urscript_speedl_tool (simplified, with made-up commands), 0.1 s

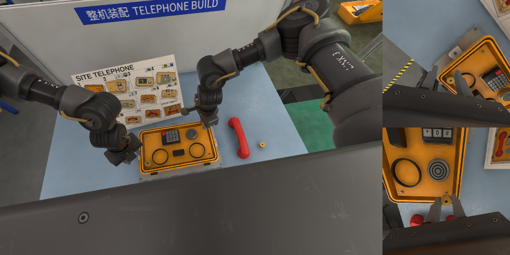R 58 644 338, 0 100 0, -43 -1 90, 25. L -226 627 184, 0 100 0, 72 0 70, 40. Base. Camera 1558, 0 90 45, 100 0 0

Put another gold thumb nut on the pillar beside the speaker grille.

right: speedl(in_tool([0.002, 0.001, 0.033, 0.08, 0.04, 0.00]), a=5)
right: rq_move(220)
left: speedl(in_tool([0.000, 0.000, 0.000, 0.00, 0.00, 0.00]), a=5)
left: rq_move(161)
set_base([0.000, 0.000, 0.00])
